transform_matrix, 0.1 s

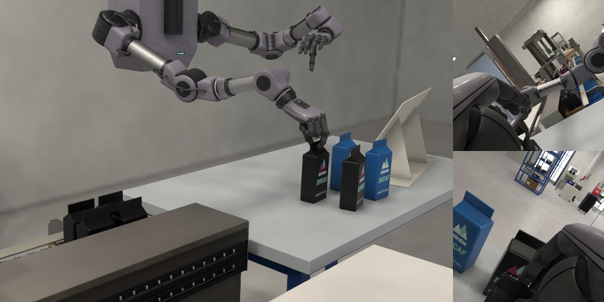R 778 -65 968, 19 16 -97, 97 12 21, 9, tips 15 33 125, 21 57 125, 5 58 126, -11 40 67, -27 38 59. L 451 331 1154, 15 -55 -82, -21 80 -57, 96, tips 15 12 123, 26 -106 124, 5 -106 125, -16 -106 122, -40 -102 103. Base. Camera 1717 -1472 1354, -65 72 -24, 73 68 3
right matrix: -0.147 0.971 0.188 0.778 0.980 0.117 0.164 -0.065 0.137 0.209 -0.968 0.968; gripper: 0.009; thumb: 0.015 0.033 0.125; index: 0.021 0.057 0.125; middle: 0.005 0.058 0.126; ring: -0.011 0.040 0.067; little: -0.027 0.038 0.059
left matrix: -0.967 -0.208 0.150 0.451 -0.256 0.795 -0.549 0.331 -0.005 -0.570 -0.822 1.154; gripper: 0.096; thumb: 0.015 0.012 0.123; index: 0.026 -0.106 0.124; middle: 0.005 -0.106 0.125; ring: -0.016 -0.106 0.122; little: -0.040 -0.102 0.103
base: 0.000 0.000 0.000

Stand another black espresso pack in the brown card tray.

right gripper: 0.000; thumb: 0.015 0.038 0.125; index: 0.020 0.052 0.126; middle: 0.005 0.052 0.125
left matrix: -0.967 -0.207 0.149 0.451 -0.255 0.797 -0.548 0.332 -0.005 -0.568 -0.823 1.154; thumb: 0.016 0.012 0.123; index: 0.026 -0.105 0.125; ring: -0.016 -0.107 0.122
